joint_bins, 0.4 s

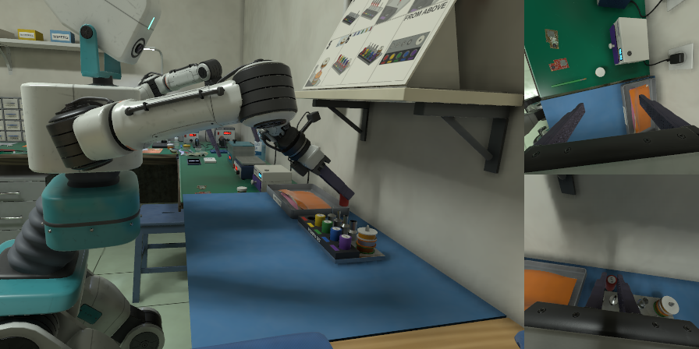R joints 109 34 -111 106 -129 70 91, 633 -166 101, 76 -11 -64, -14 -99 0, 24. L joints 121 56 -96 116 97 -87 -38, 465 222 169, 37 -5 -93, 92 -13 37, 128. Torso joints 208. Base. Camera 111 -880 326, 37 91 -21, 93 -37 4

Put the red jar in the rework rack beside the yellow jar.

134 127 127 160 126 148 153 36 128 128 128 128 128 128 128 255 129 128 128 128
